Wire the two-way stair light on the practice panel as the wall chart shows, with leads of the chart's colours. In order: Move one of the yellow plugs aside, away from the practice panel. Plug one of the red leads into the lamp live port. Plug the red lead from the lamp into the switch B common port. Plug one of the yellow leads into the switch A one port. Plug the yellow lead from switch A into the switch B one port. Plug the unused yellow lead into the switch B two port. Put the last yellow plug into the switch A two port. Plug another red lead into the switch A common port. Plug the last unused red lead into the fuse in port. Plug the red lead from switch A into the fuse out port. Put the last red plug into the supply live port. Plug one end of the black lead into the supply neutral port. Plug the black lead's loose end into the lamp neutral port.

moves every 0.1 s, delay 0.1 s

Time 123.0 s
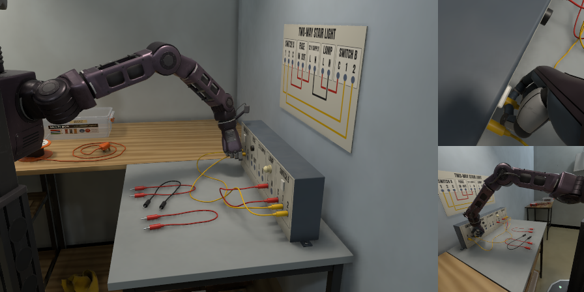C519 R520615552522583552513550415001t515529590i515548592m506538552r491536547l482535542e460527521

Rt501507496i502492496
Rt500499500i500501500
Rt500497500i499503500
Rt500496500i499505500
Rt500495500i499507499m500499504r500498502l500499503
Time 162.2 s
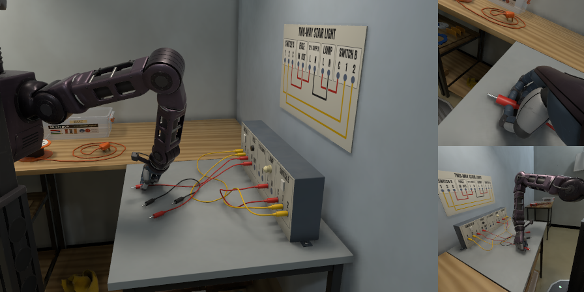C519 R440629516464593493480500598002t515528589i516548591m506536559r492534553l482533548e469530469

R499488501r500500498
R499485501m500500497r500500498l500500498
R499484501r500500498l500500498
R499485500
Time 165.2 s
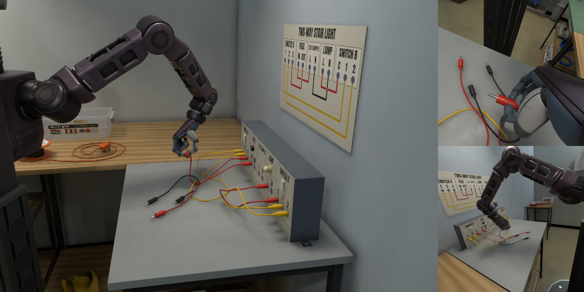C519 R478602518524591467403519483002t514528590i516548592m506537553r492535547l482535543e457511508

R526499499502467496500
R526500499502467496500e501499495
R526501499503468496500e505500488
R526503499504468496500e505500486
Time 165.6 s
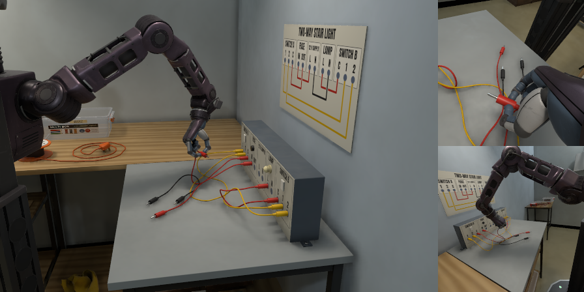C519 R490602518541590485423525441002t514528590i516548592m506537553r492535547l482535543e457510508

R526505499504468497500
R526506499504468498500
R526507499504469498500
R525509499504471498500
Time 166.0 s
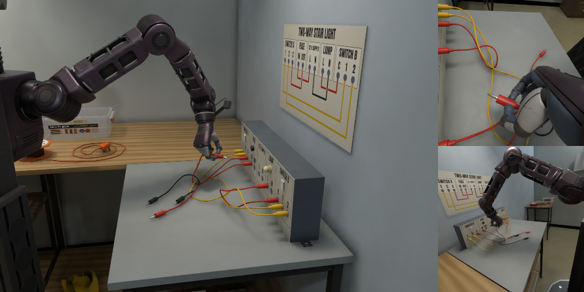C519 R503604519544588514463532413002t514528590i516548592m506537553r492535547l482535543e460511501

R522511499504475498500
R521512500503478499500
R519514501503481499500
R516514502503485499500
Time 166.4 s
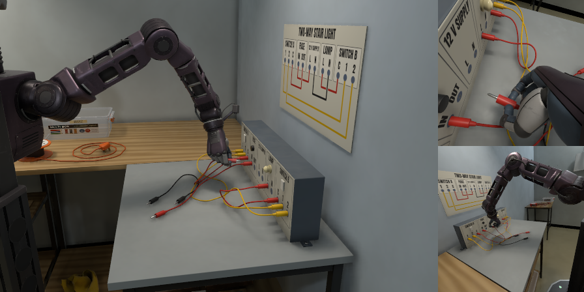C519 R512608519538587531493537407002t514528590i516548592m506537553r492535547l482535543e462514497

R512512501502488500500
R510509501501491500500
R507506501501495500500
R503503501501497500500
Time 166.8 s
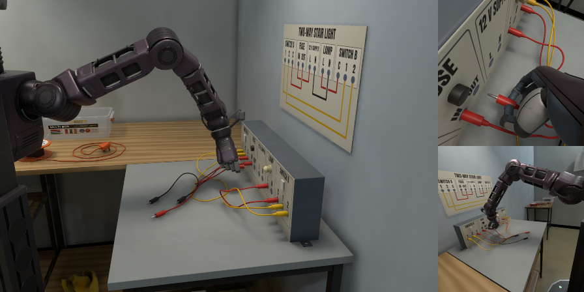C519 R518614520531586540510539409002t514528590i516548592m506537553r492535547l482535543e466519494

R501501500
hold
R499499500500500499500
hold
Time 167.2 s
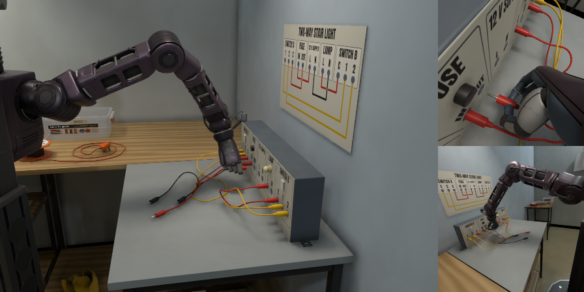C519 R519615521530586542512540409002t514528590i516548592m506537553r492535547l482535543e466520493

hold
hold
R500500500
R502499500
R504499500501501500500
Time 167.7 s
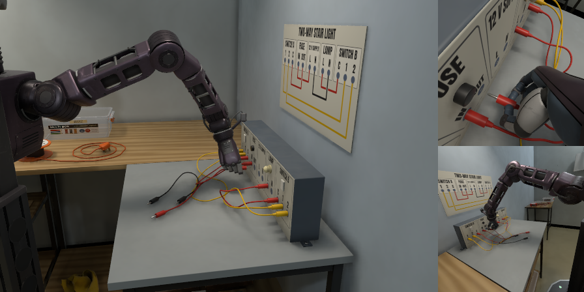C519 R519615521531585542513540409002t514528590i516548592m506537553r492535547l482535543e466521493

R505499500
R506499501
R506499501500500499500
R504499501
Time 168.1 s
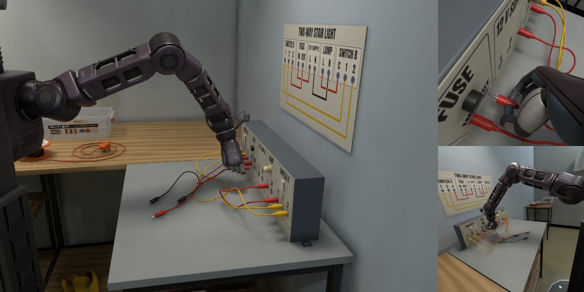C519 R521615521531585543512541410002t514528590i516548592m506537553r492535547l482535543e467522493

R502499501
hold
hold
hold
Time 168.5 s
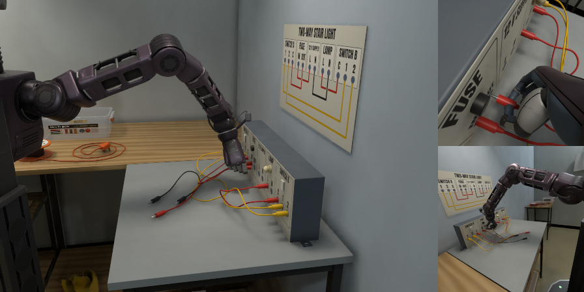C519 R523615521531585543512541410002t514528590i516548592m506537553r492535547l482535543e467523493

R502499500t504519488i504482487r499501500
R504499501t505524484i506478482
R505499502t505524483i506477481
R507499502t505525482i506476480
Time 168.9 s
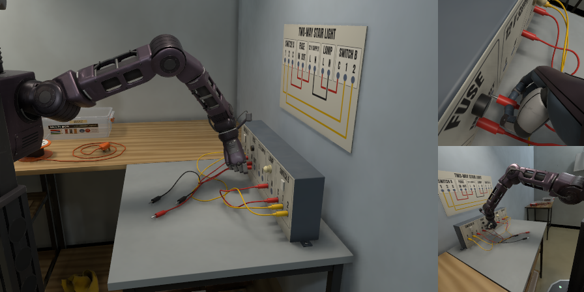C519 R523614521531585543512541410002t514529590i515548592m506537553r491536547l482535543e468524492

R507499503
R508498504t506525482
R509499504
R510499504
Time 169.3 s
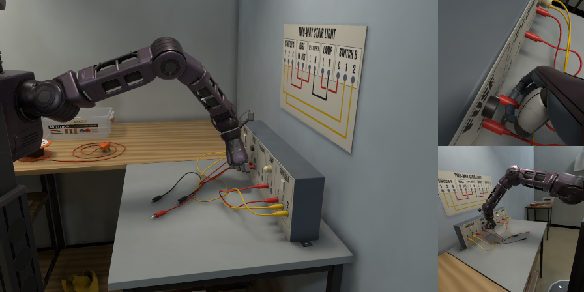C519 R525614522531585542512541409001t513530590i515548592m506537553r491536547l482535543e468525492

R509499504
hold
hold
R503498503
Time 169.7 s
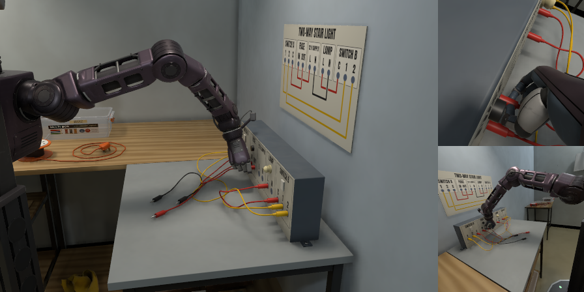C519 R526614522531585542512541409000t513530590i515549592m506537553r491536547l482535543e469527492

R501499501
R499499500
R498499499
R497499499
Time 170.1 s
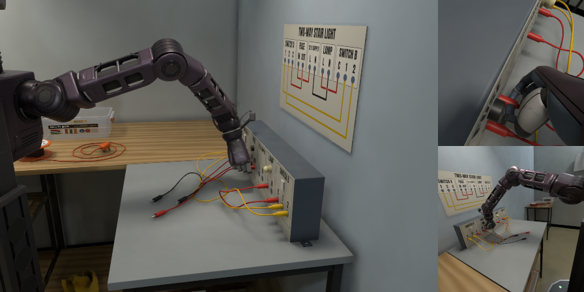C519 R526615522532585543512541410001t514530590i515548592m506537553r491536547l482535543e469525492

R497499499
R497499499t504524481i506475479
hold
hold
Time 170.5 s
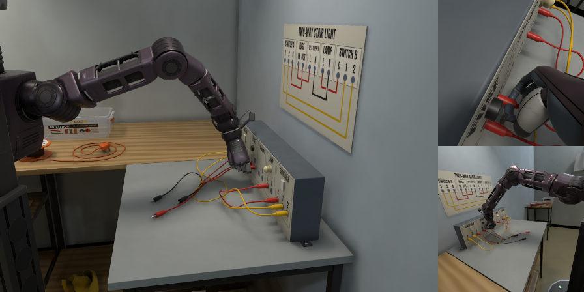C519 R526615522531585543513541410001t515529590i515548592m506537553r491536547l482535543e468524492

Rt501514492i503485491
Rt501500500i500499500
Rt500498500i500502500
Rt500496500i499504500
Rt500494500i499507499m500500502r500500501l500500501
R499500500i499506499m500500505r500500503l501498504
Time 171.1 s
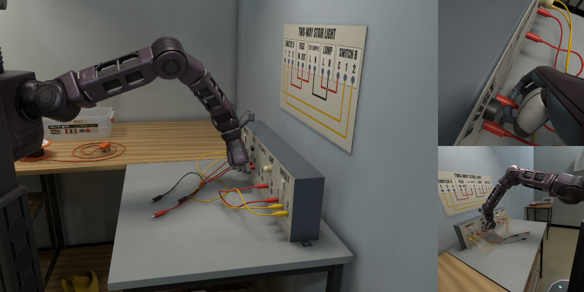C519 R525614522531585543512541410005t515527591i515550592m506537553r491536547l482535543e468524492

Rt500498500i500503500m500499506r500499503l500499503
Rt500501500m500499506r500498505l501498505
R498498500m500500504r500499503
R497496499m500500503r500500503
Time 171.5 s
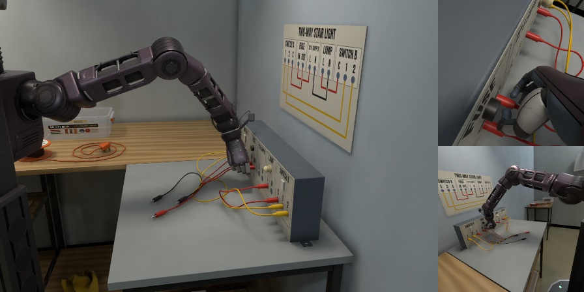C519 R525615522531585543512541410011t515523591i515555592m506536559r491535551l482534546e468525492

R495493497r500500502
R492490494l500500501
R486488492500502500500r500500501l500500501
R481486490499505500500r500500501
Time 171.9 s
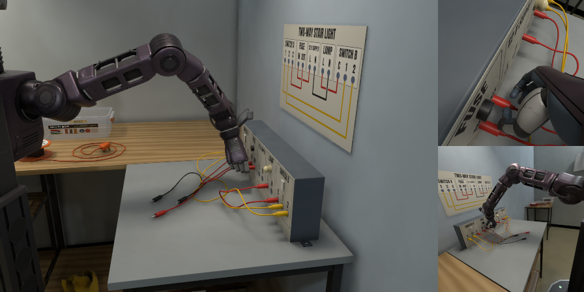C519 R523612520532585543512541410010t515524591i515555592m506536562r491534554l482533549e466519491

R476488487498510500500t499498500i499502500
R472491485497516500500
R472496485496522500500r500499501
R473499485495527501500e493493516
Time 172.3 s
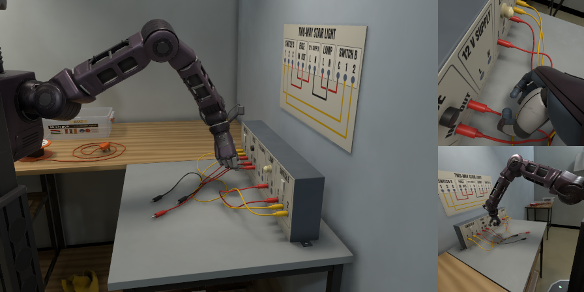C519 R513607514539586534496538408012t514522591i514557592m506536562r491534555l482533550e461511494

R474501485495531502500
R475502485495532502500
R475502484495533503500
R475502484495533503500
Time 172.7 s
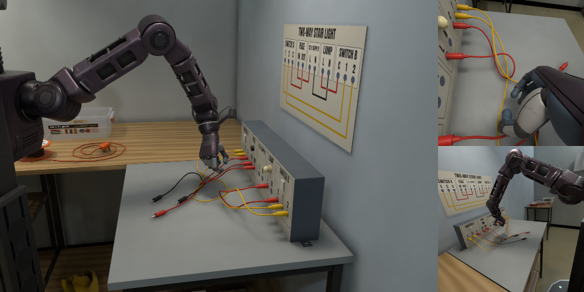C519 R505608508546588512461533414012t514522591i514557592m506536562r491533556l482533550e460510498

R475502484496533504500
R476502484496532504500
R476501483497532505500
R476501483497532505500
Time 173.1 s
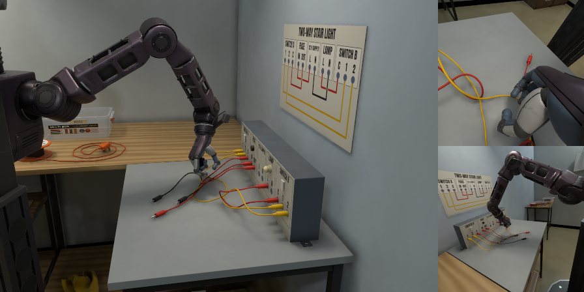C519 R493609499540590483421524443012t514522591i514557592m506536562r491533556l482533550e462513497

R476502483498533505500
R477502483498533505500
R477502483499533506500
R477501483499532506500
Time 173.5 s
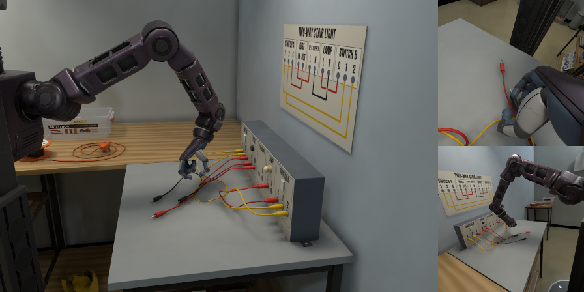C519 R485610492524591467404518480012t514522591i514557592m506536562r491533556l482533550e463514493

R476502483500532506500
R477502483501533505500
R479504485501532505500
R483507487502531505500
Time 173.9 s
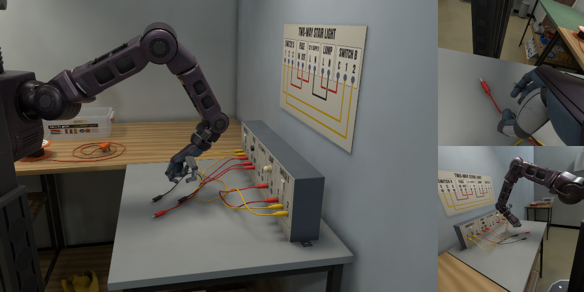C519 R475611485499592462404510526012t514522591i514557592m506536562r491533556l482533550e464514484

R487509490502529505500
R492510493503525504500
R496509497502518503500
R498506499501511502500
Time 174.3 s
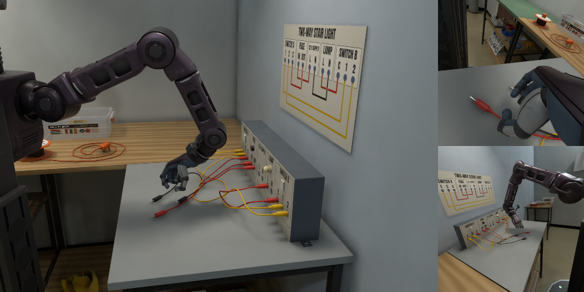C519 R468615480477593471424501565012t514522591i514557592m506536562r491533556l482533550e466518476

R499503500501506501500
hold
R499500501500501500500
hold
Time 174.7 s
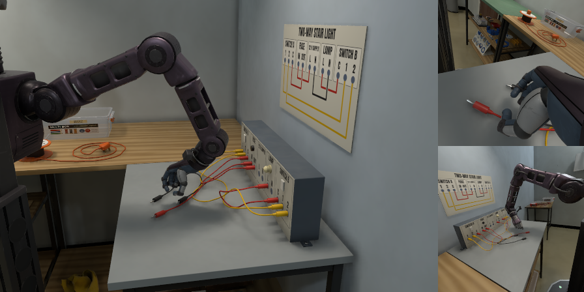C519 R468616480473593474430499571012t514522591i514557592m506536562r491533556l482533550e466520475

hold
R498502498
R495506496
R492511493500499499500
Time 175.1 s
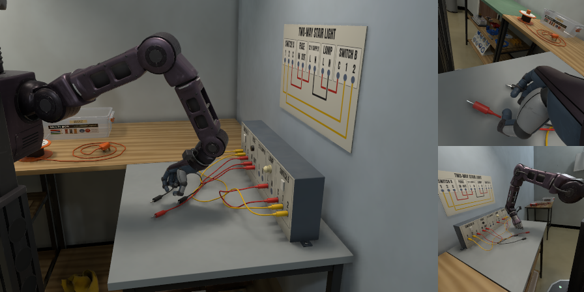C519 R468616480473593474430499571012t514522591i514557592m506536562r491533556l482533550e466520475

R490516490
R488520489
R489521490
R492518492
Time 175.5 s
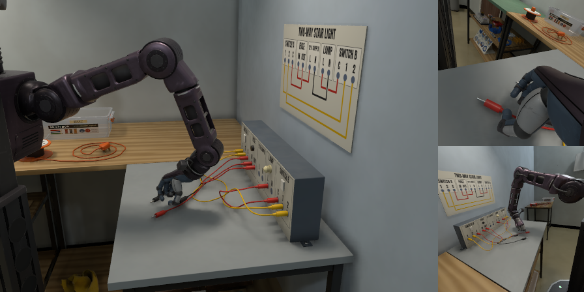C519 R465623476474593474429500571012t514522591i514557592m506536562r491533556l482533550e467523473

R495513496t501505500i501494500
R497508499
R499504500i501494500
Ri501494500
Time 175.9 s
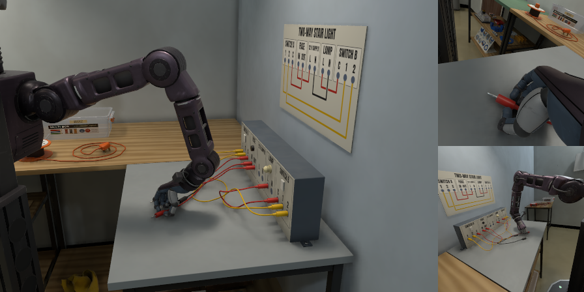C519 R462629474474593474429500571007t515525591i515553592m506536562r491533556l482533550e469528473

R499500500i501494500
Rt500498499i500499499
Rt500504497i501494496m500500499r500500499l500500499
Rt501512493i502489492m500500497r500500497l500500498
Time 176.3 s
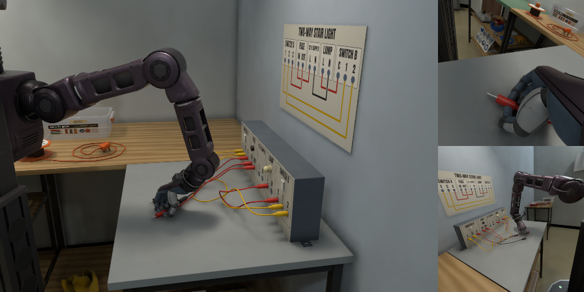C519 R462629474474593474429500571005t515526591i516548593m506536562r491533556l482533550e469528472

Rt502517491i503485490l501500498
R499498501t502515492i503487491m500500497l501501498
R499495501t502517492i503485491m500500497r500500498l501501498
R499491501r500500498
